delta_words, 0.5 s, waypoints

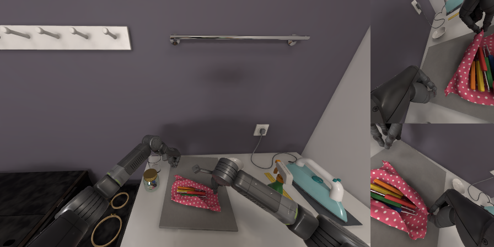R 138 541 381, -3 99 -13, 23 14 96, 0, tips 13 39 124, 17 52 126, 6 45 63, -10 43 56, -22 42 51. L -61 530 521, 0 100 0, -83 0 -55, 0, tips 12 -40 124, 18 -51 126, 6 -44 73, -10 -40 64, -21 -39 58. Base. Camera 821, 0 45 90, 100 0 0

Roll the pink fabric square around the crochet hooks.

R down 17 near 20 tipaway 0 open 1t504516494i503486494m500500500r500500500l501499501 L right 0 tipaway 0t502498499i500499501m500501499r500499500l500501501 B500500500
